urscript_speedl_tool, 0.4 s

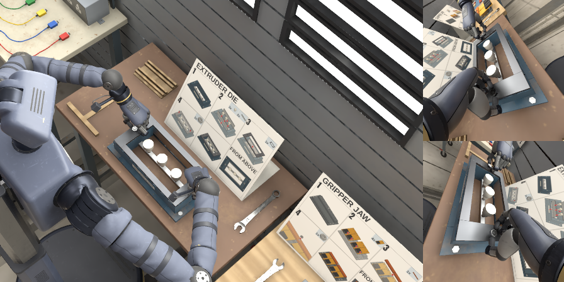R 33 1758 811, 0 100 0, -30 0 95, 13, tips 18 27 107, 17 67 107, 6 43 74, -10 40 65, -22 39 59. L -167 1759 1031, 0 100 1, -79 0 61, 14, tips 18 -26 106, 17 -67 107, 6 -44 74, -10 -40 65, -21 -39 59. Base. Camera 2677, 5 87 49, 100 -6 0

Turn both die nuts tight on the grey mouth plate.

speedl(in_tool([0.000, 0.000, 0.000, -0.01, 0.00, -0.09]), a=5) # right
rq_move(240) # right
set_thumb([0.000, 0.012, 0.000]) # right
set_index([0.003, -0.013, 0.001]) # right
set_middle([0.000, 0.000, 0.000]) # right
set_ring([0.000, 0.000, 0.000]) # right
set_little([0.000, 0.000, 0.000]) # right
speedl(in_tool([-0.001, 0.003, -0.002, 0.01, 0.01, -0.86]), a=5) # left
rq_move(237) # left
set_thumb([-0.001, -0.013, 0.000]) # left
set_index([0.003, 0.010, 0.002]) # left
set_middle([0.000, 0.000, 0.000]) # left
set_ring([0.000, 0.000, 0.000]) # left
set_little([0.000, 0.000, 0.000]) # left
set_base([0.000, 0.000, 0.000])
